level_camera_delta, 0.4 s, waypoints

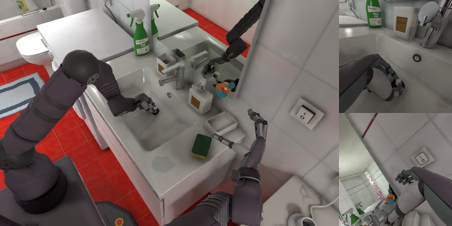R 207 574 424, -38 10 92, 84 -39 39, 114, tips 15 -24 137, 21 109 141, 4 109 141, -13 110 136, -28 111 118. L -71 896 766, 64 76 7, 11 0 -99, 5, tips 16 -26 139, 15 -55 140, 7 -38 65, -9 -36 57, -23 -35 52. Camera 919, 1 77 64, 100 -1 0

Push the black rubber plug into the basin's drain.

R500500500500500500500 L500504499500500501514t500510500i500488500m500501505r500502505l501501503
